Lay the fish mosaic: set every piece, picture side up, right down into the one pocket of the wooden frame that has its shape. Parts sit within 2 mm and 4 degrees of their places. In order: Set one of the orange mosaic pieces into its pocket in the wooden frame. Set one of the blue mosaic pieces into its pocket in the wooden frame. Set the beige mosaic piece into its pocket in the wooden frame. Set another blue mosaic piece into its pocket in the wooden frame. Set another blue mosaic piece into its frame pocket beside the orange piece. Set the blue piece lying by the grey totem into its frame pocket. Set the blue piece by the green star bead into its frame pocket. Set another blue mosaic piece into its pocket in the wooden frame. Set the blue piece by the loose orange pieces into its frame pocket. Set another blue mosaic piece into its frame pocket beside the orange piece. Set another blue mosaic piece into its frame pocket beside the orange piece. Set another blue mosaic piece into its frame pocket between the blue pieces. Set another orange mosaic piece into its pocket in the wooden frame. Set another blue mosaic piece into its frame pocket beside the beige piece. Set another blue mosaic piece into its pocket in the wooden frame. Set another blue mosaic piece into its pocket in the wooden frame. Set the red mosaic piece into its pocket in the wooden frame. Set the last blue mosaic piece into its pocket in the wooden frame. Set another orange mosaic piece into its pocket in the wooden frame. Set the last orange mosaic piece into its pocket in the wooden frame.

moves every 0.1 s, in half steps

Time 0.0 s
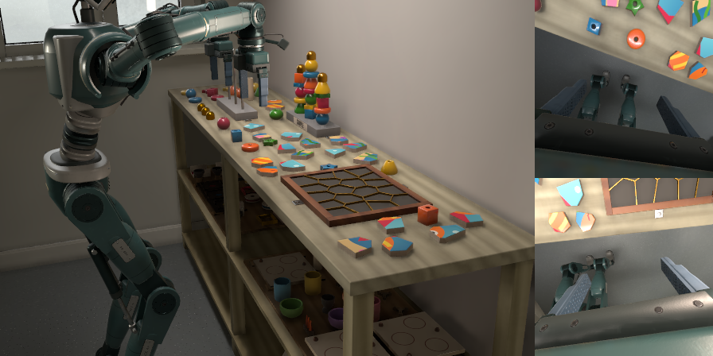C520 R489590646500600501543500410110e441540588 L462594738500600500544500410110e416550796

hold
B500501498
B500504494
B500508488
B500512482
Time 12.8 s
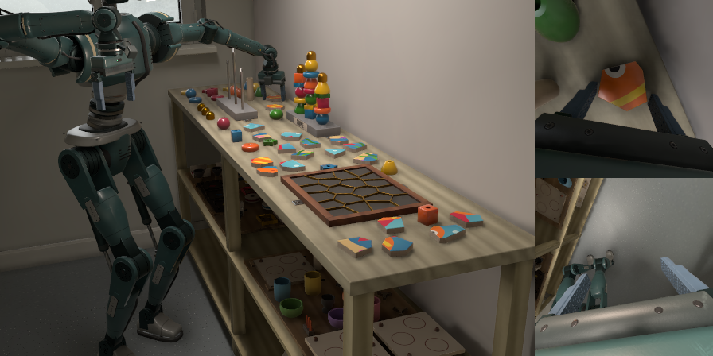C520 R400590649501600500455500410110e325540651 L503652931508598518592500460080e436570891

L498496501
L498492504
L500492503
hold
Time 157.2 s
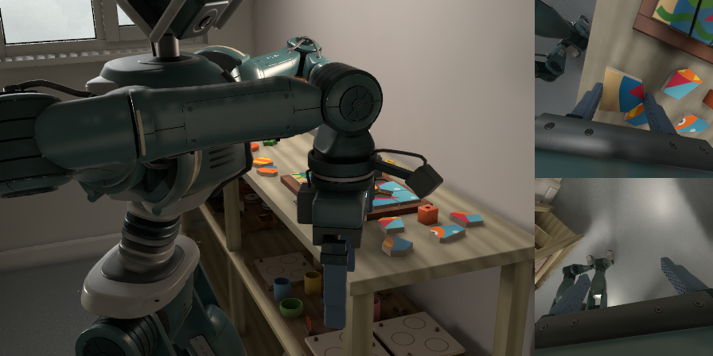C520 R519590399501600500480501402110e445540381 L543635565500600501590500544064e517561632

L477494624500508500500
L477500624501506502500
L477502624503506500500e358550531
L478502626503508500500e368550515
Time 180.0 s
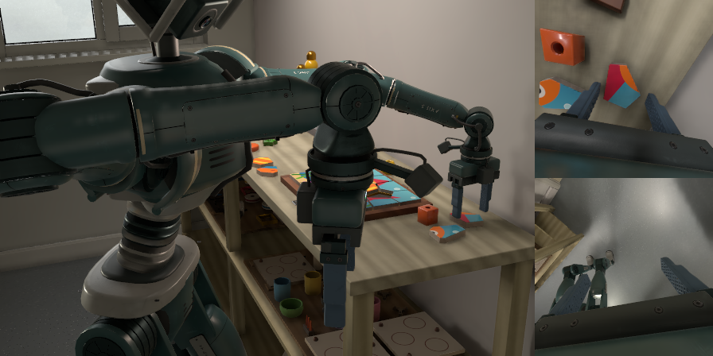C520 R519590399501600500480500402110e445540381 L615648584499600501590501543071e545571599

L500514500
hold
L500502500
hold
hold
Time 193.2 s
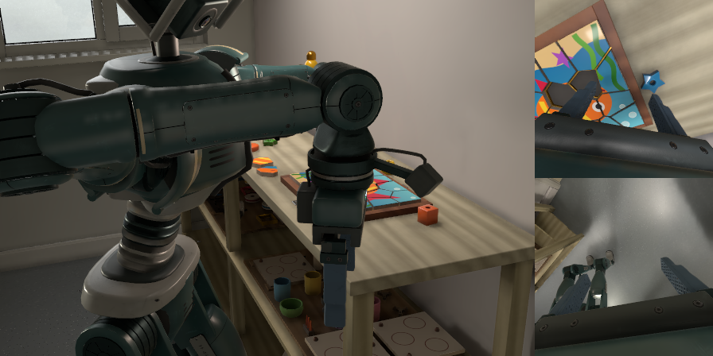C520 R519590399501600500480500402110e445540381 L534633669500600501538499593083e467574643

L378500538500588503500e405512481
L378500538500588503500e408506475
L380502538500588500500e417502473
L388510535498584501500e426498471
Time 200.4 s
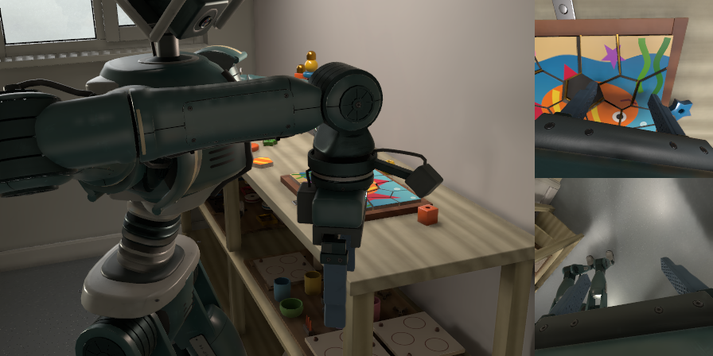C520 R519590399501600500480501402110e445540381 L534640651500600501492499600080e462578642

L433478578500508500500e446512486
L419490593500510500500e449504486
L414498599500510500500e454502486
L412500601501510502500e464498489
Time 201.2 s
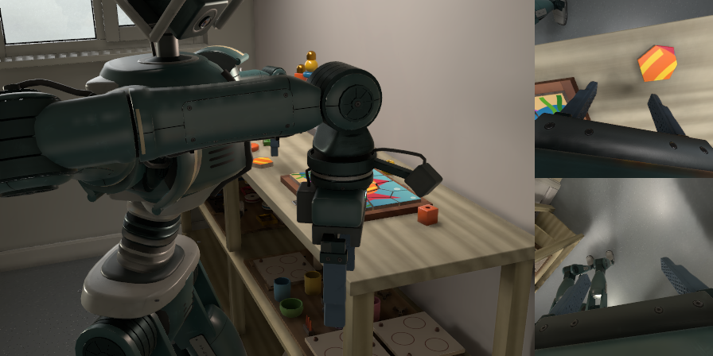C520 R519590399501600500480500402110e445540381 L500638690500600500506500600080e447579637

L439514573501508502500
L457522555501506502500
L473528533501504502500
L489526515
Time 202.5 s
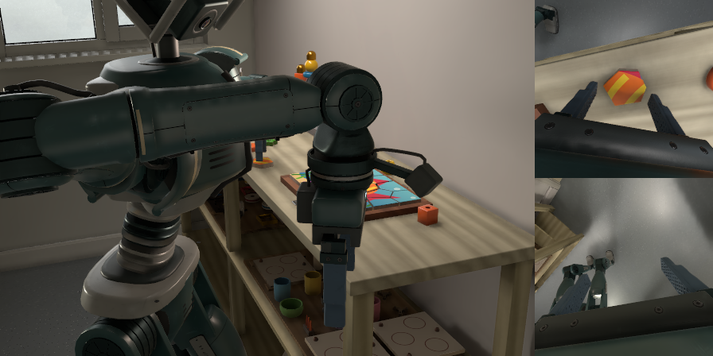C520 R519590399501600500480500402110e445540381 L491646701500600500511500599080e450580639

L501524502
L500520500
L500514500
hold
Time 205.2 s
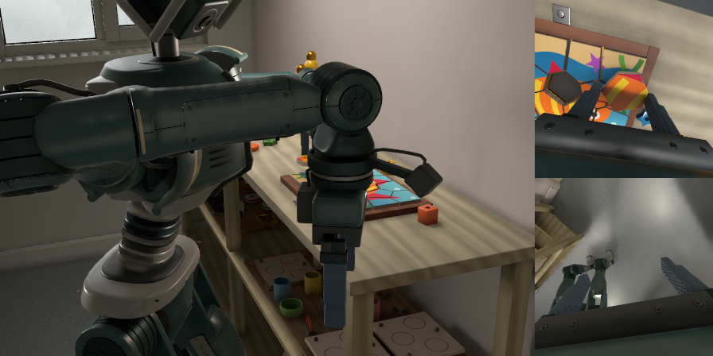C520 R519590399501600500480500402110e445540381 L528635654499600501467499594069e455579640

L576500407500476500500
L568506416500478500500
L552516432499482498500
L540526451499484498500
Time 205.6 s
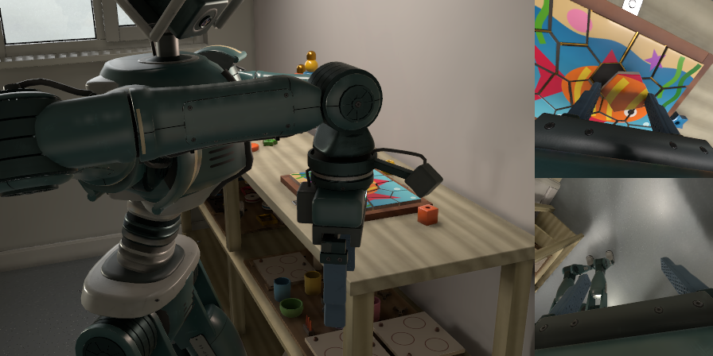C520 R519590399501600500480500402110e445540381 L542636637499600501453498588069e468576643

L524530472500488500500
L511526488
L502516496
hold
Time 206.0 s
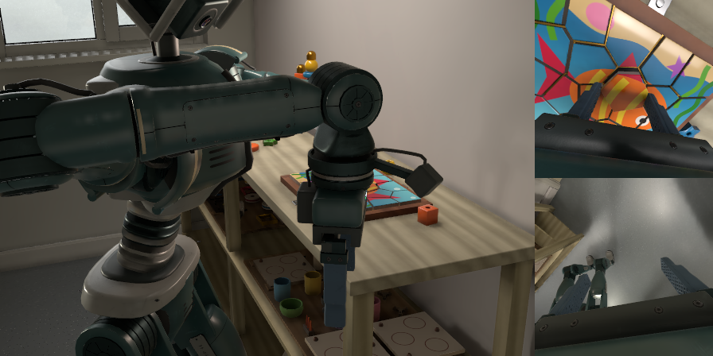C520 R519590399501600500480500402110e445540381 L545641633499600501448498585069e473574643

hold
hold
L500504500
L500510500e502510499
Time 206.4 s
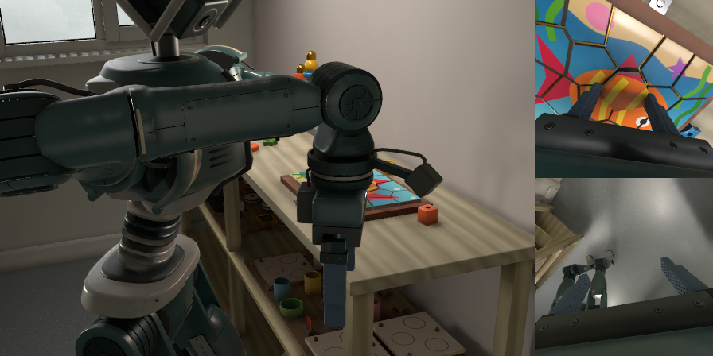C520 R519590399501600500480500402110e445540381 L545642633499600501448498585069e473574643

L500514500e500504500
L500514500e503500500
L500514500e503498500
L500510500
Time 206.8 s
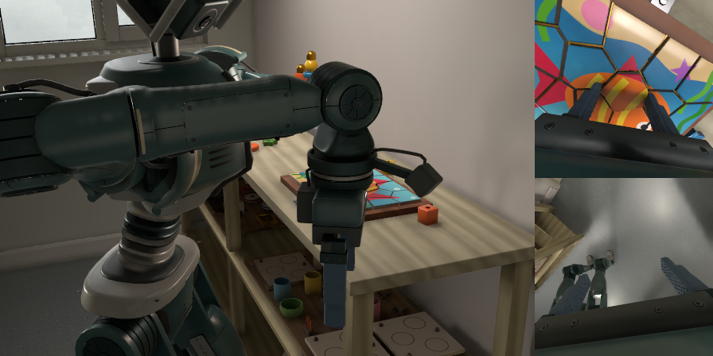C520 R519589399501600500480500402110e445540381 L545645633499600501448498585069e473575643

L500504500499500498500
hold
L500500500
hold
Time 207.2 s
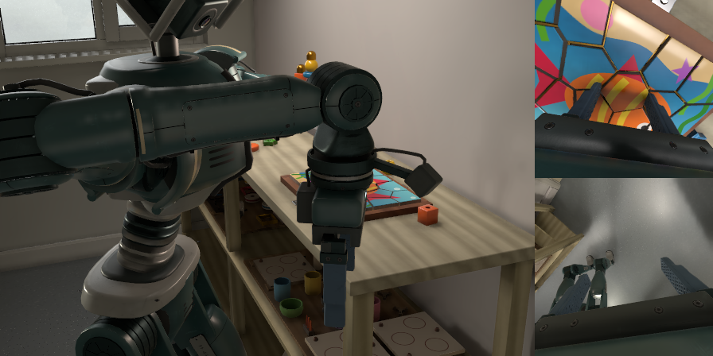C520 R519590399501600500480500402110e445540381 L545646633499600501448499585069e473575643

L500500500500500500508
hold
hold
hold
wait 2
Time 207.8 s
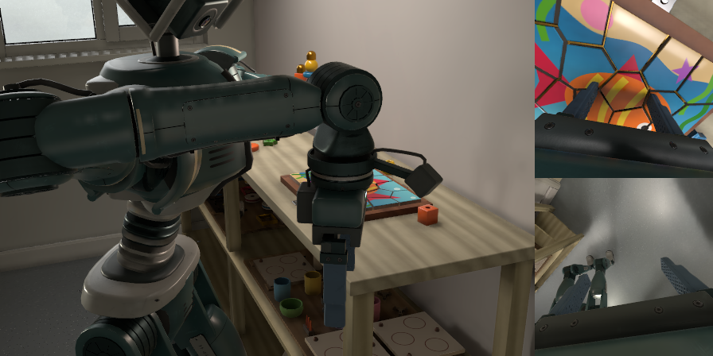C520 R519590399501600500480500402110e445540381 L545646633499600501448499585077e473575643

L500486500
L498468501
L497442500
L490422498
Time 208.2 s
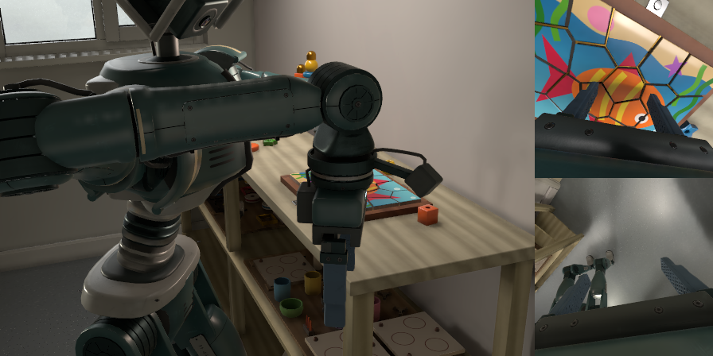C520 R519590399501600500480500402110e445540381 L545637633500600501448499585077e472575643

L469408492e468514496
L446408486e454522492
L417434479e429512487
L394466474498500501500e402488481
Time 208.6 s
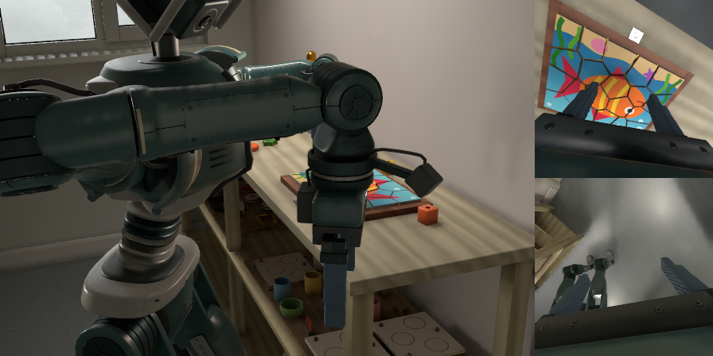C520 R519590399501600500480500402110e445540381 L532621629500600501448499585077e462578642

L389490474e393474473
L397496474e398470466
L415500477e416486463
L432502482500500503500
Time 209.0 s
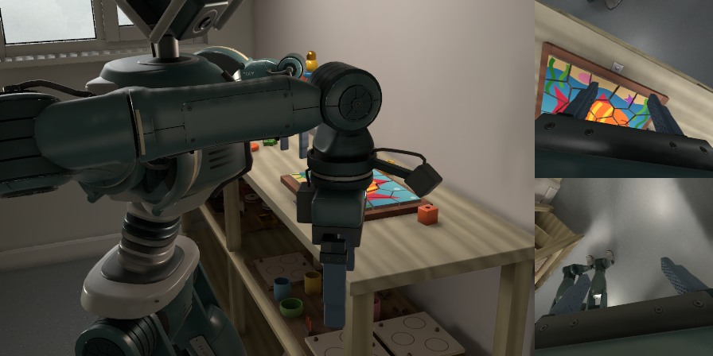C520 R519589399501600500480500402110e445540381 L512620625500600501448499585077e440573635

L450502487
L467502492e466488482
L483500496e484490490
Le495494497
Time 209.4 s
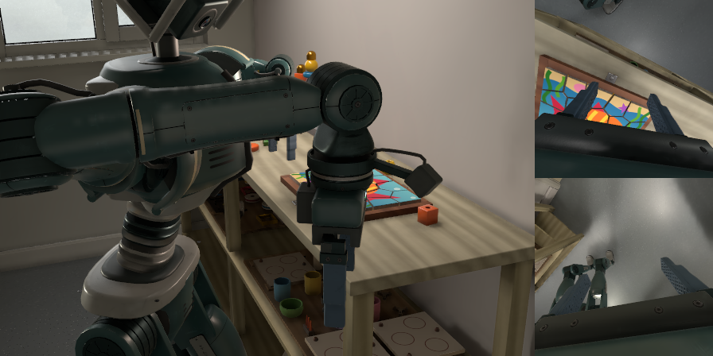C520 R519589399501600500480500402110e445540381 L506620623499600501448499585077e433572631

hold
hold
hold
hold
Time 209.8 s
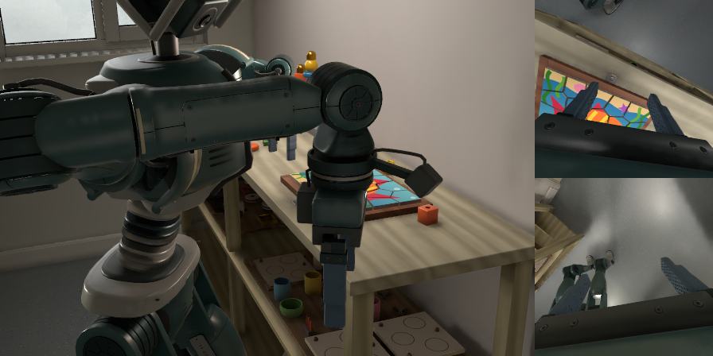C520 R519590399501600500480500402110e445539381 L506620623499600500448499585077e433572631

hold
hold
hold
hold
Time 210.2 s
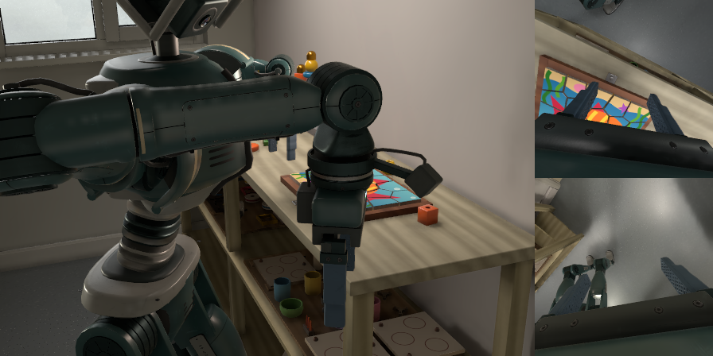C520 R519590399501600500480500402110e445539381 L506620623499600500448499585077e433572631

done
